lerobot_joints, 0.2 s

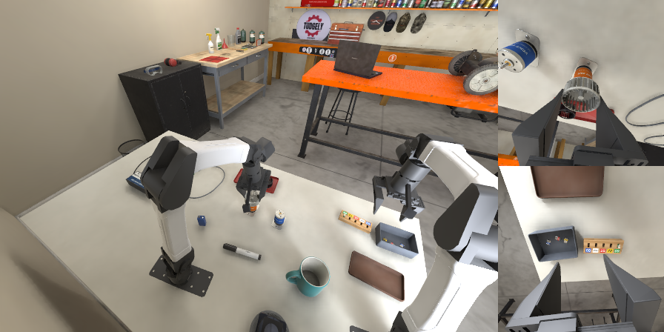R joints 0 26 71 83 89 3, 399 -297 127, -1 1 -100, 5 100 1, 75. L joints 24 9 104 52 95 24, 366 160 78, 27 -2 -96, 0 100 -3, 59. Camera -80 26 653, 71 23 -66, 31 -95 0
{"right_j1.pos": -0.3, "right_j2.pos": 25.9, "right_j3.pos": 71.4, "right_j4.pos": 83.5, "right_j5.pos": 89.2, "right_j6.pos": 2.5, "right_grip.pos": 100, "left_j1.pos": 24.1, "left_j2.pos": 9.4, "left_j3.pos": 103.6, "left_j4.pos": 52.0, "left_j5.pos": 95.1, "left_j6.pos": 23.9, "left_grip.pos": 78}

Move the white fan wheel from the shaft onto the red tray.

{"right_j1.pos": -0.3, "right_j2.pos": 25.9, "right_j3.pos": 71.4, "right_j4.pos": 83.5, "right_j5.pos": 89.2, "right_j6.pos": 2.5, "right_grip.pos": 100, "left_j1.pos": 24.1, "left_j2.pos": 9.6, "left_j3.pos": 102.4, "left_j4.pos": 53.4, "left_j5.pos": 95.1, "left_j6.pos": 23.9, "left_grip.pos": 65}
